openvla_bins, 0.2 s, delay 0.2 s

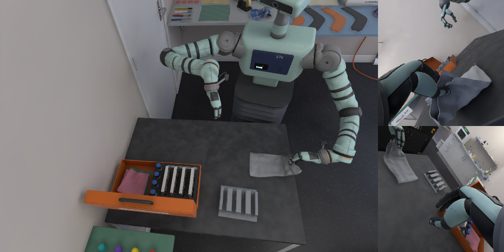R 127 -61 1011, 8 59 81, 13 80 -59, 24, tips 13 21 105, 18 57 105, 4 58 105. L 466 167 990, -52 51 68, 85 29 44, 0, tips 13 -30 106, 18 -42 105, 5 -40 107. Base. Camera 1010, -8 -59 -80

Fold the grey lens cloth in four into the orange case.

128 128 128 128 128 128 77 128 128 128 128 128 128 128 128 128 119 120 118 129 135 114 0 128 128 128 128 128 128 128 128 128 128 128 128
